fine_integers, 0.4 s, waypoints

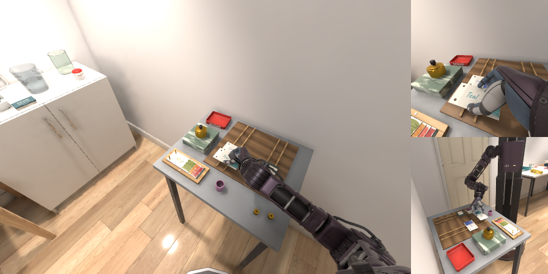R 515 -176 844, 49 49 -72, 71 -70 0, 27, tips 13 11 104, 13 64 105, 5 37 56, -8 35 49, -18 34 45. Base. Head -10 47. Camera 129 -16 1387, 68 -12 -73, -17 -99 0
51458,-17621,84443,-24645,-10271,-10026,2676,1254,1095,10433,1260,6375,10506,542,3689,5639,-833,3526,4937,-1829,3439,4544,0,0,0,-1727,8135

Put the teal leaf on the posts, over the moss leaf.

53581,-2764,84132,-24670,-10356,-9843,1158,1288,1785,10350,1359,5742,10425,541,3687,5626,-842,3540,4919,-1753,3418,4529,-11,-7,-1,-1723,8135
